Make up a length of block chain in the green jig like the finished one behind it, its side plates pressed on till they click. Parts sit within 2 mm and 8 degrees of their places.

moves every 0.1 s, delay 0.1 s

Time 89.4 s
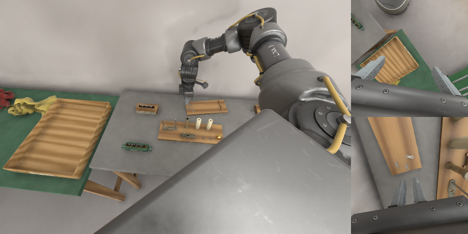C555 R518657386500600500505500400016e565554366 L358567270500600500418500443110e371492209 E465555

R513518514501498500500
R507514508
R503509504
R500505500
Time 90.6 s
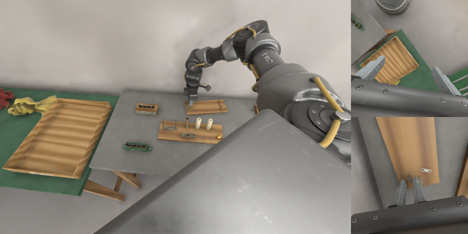C555 R524670392500600500508500400016e564561366 L358567270500600500418500443110e371492209 E465555

R500506500
R500506500
R500504500
R500503500
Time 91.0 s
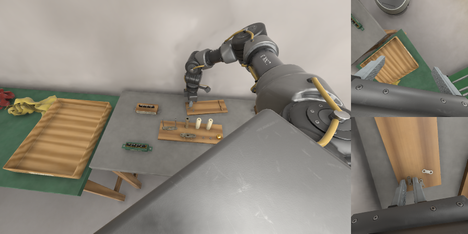C555 R524672393500600500508500400016e564563366 L358567270500600500418500443110e371492210 E465555

R500503500
hold
hold
R501501500500499500484
hold
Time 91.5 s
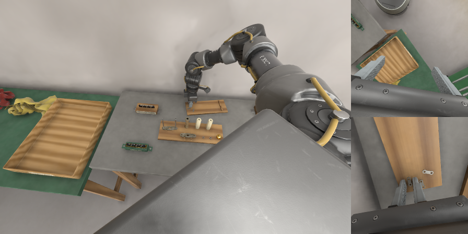C555 R524673393500600500508500400016e563564366 L358567270500600500418500443110e371492210 E465555

R501501500500500500500
hold
R500500500
hold
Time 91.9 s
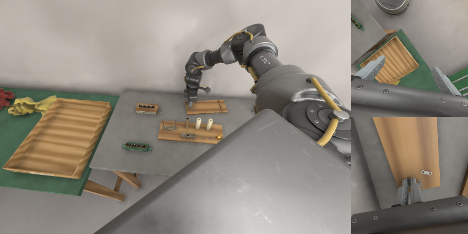C555 R524673392500600500508500400007e563564366 L358567270500600500418500443110e371492210 E465555

hold
R500495500
R500489500
R498481498
R495476495500501500500
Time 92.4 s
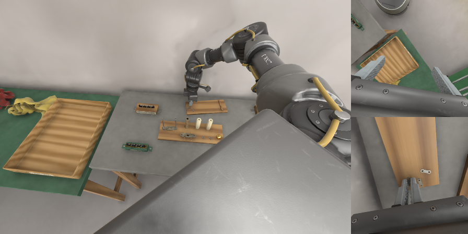C555 R524670392500600500508500400007e564562366 L358567270500600500418500443110e371492209 E465555

R486471488
R478470481499502500500e495481502
R469471474499502500500e487482503
R464473469500502499500e482485502
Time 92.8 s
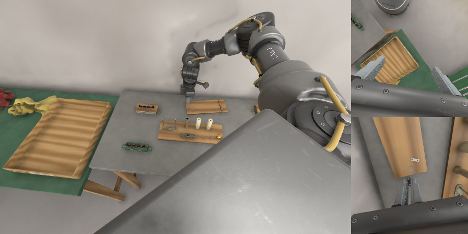C555 R517658387500600500506500400007e565556366 L358567270500600500418500443110e371492210 E465555

R461474466500502500500e478487503
R461476466499502500500
R461477466499502500500
R460480465500502500500
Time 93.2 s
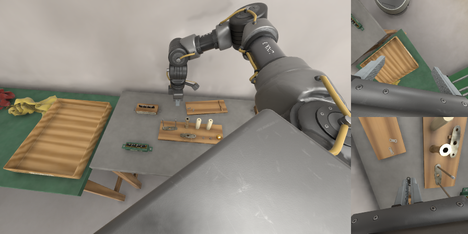C555 R502648373500600500503500400007e557551367 L358568270500600500418500443110e371492210 E465555

R459482464500503500500
R458486464e459493497
R458492463499502500500e455496494
R457498463499502500500e453500492
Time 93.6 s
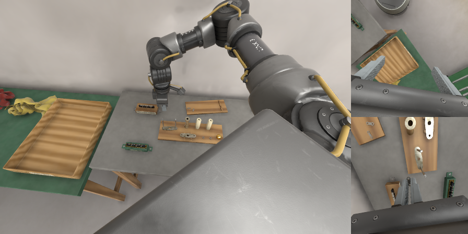C555 R485641359500600500500500400007e542547367 L358567270500600500418500443110e371492210 E465555

R458504463500503500500e452505490
R458511464500503500500e451511487
R459516464e452516484
R460520465500502500500e456520481
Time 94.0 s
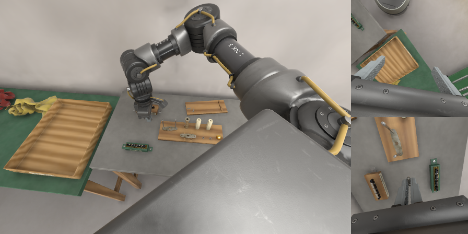C555 R467644344501600500496500400007e522549363 L358568270500600500418500443110e371492210 E465555

R461522466500502501500e457520479
R463524468500503501500e459519477
R468524472
R475522477500502500500
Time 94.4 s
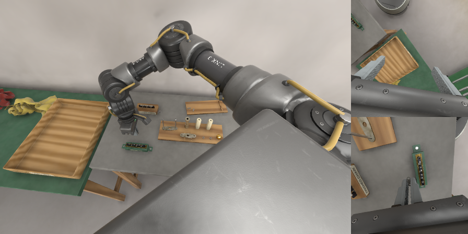C555 R452653330500600500492500400007e503557354 L358567270500600500418500443110e371492210 E465555

R482519484500502500500
R488517490
R494513494500501501500
R497507498
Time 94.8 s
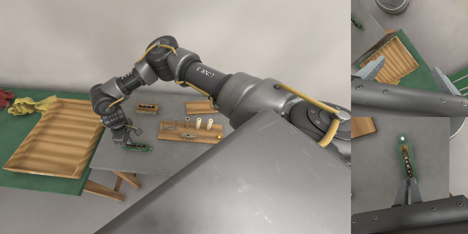C555 R445661324501600500490500400007e494564347 L358567270500600500418500443110e371492210 E465555

R500503500
hold
hold
hold
R500503500
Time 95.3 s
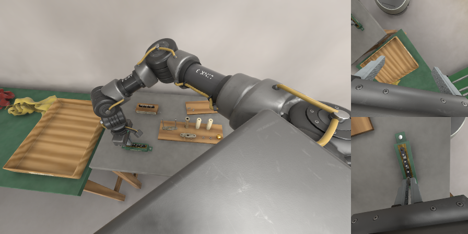C555 R445662324500600500490500401007e494565346 L358567270500600500418500443110e371492210 E465555

R501506499
R501507499
R500505500
R500503501
